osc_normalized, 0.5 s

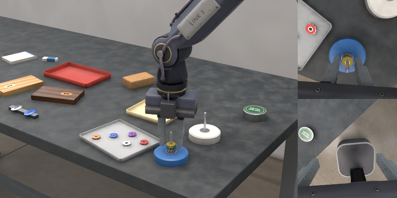R 440 71 243, 0 0 -100, 0 -100 0, 110. L 319 535 48, 0 0 -100, -50 -87 0, 29. Camera -645 859 591, 88 -25 -40, -27 -96 -1

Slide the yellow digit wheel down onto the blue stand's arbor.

[0.000, 0.000, 0.000, 0.000, 0.000, 0.000, -1.00, 0.000, 0.002, 0.111, 0.000, 0.000, 0.000, 0.45]
